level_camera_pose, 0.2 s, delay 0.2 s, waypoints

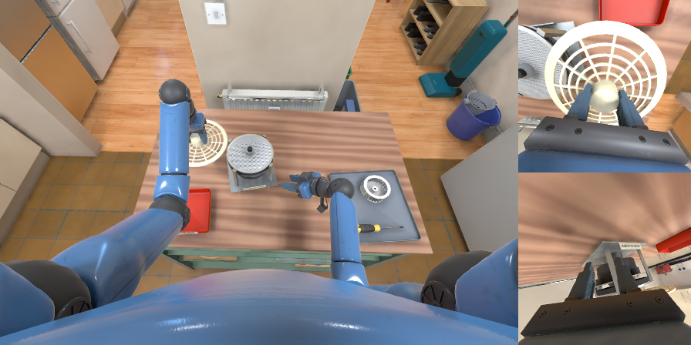R 114 795 403, -62 65 45, -67 -13 -73, 39. L -220 664 508, 2 99 10, -99 1 12, 46. Base. Head -1 61. Camera 873, 0 87 49, 100 0 0
R529699351438565545433487427039 L445666377502599510401501512046 B500500500 E500500

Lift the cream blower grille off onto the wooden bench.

R540697344447573543419472448039 L436689379501600510400501506036 E504497
